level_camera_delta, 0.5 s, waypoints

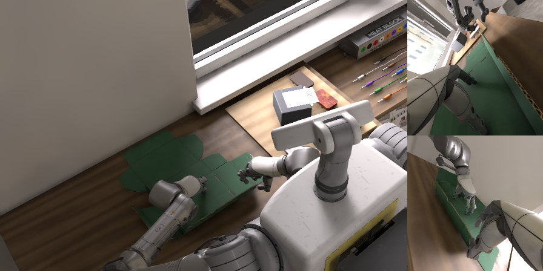R 29 1519 1101, -25 96 10, -89 -27 36, 16, tips 16 28 122, 18 74 123, 7 47 80, -11 44 72. L -175 1585 1101, -15 96 23, -69 7 -72, 102, tips 9 10 133, 25 -103 137, 7 -113 135, -11 -44 71. Base. Camera 2383, -6 75 66, 100 8 0

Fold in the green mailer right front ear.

R500500500500500500499t499500500i499500501m500500500r499500500 L498499502477501478502t500499501i500492498m500500500r500500499 B500500500
